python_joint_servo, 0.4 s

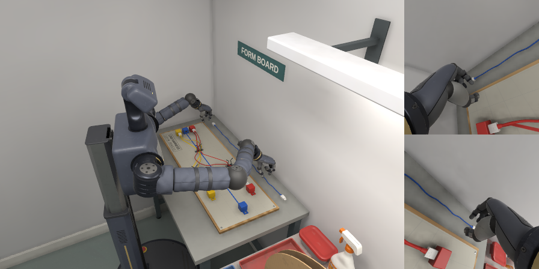R joints 81 5 -100 70 -134 68 -119, 642 32 81, 5 -23 -97, 97 24 0, 13, tips 15 27 124, 15 67 126, 6 43 74, -10 40 66, -21 39 59. L joints -6 50 30 91 43 -69 0, 447 633 81, 0 10 -100, -94 -33 -3, 13, tips 15 -27 124, 15 -67 125, 6 -43 74, -10 -40 66, -21 -39 59. Torso joints 733. Base. Camera 140 -1065 1148, 13 81 -57, 98 -19 -4
right.servo_j([1.419, 0.082, -1.742, 1.221, -2.345, 1.178, -2.084])
right.gripper.move(0.013)
right.move_thumb(0.015, 0.027, 0.124)
right.move_index(0.015, 0.067, 0.126)
right.move_middle(0.006, 0.043, 0.074)
right.move_ring(-0.010, 0.040, 0.066)
right.move_little(-0.021, 0.039, 0.059)
left.servo_j([-0.112, 0.875, 0.520, 1.595, 0.757, -1.196, -0.005])
left.gripper.move(0.013)
left.move_thumb(0.015, -0.027, 0.124)
left.move_index(0.015, -0.067, 0.125)
left.move_middle(0.006, -0.043, 0.074)
left.move_ring(-0.010, -0.040, 0.066)
left.move_little(-0.021, -0.039, 0.059)
torso.move(0.733)
base.move(0.000, 0.000, 0.000)

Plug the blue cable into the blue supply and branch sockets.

right.servo_j([1.392, 0.210, -1.717, 1.120, -2.264, 0.974, -2.255])
right.move_thumb(0.015, 0.026, 0.124)
right.move_index(0.015, 0.066, 0.126)
right.move_ring(-0.010, 0.041, 0.065)
left.servo_j([0.217, 0.955, 0.250, 1.198, 0.826, -1.078, -0.230])
left.move_index(0.015, -0.068, 0.125)
base.move(0.000, 0.000, -0.001)
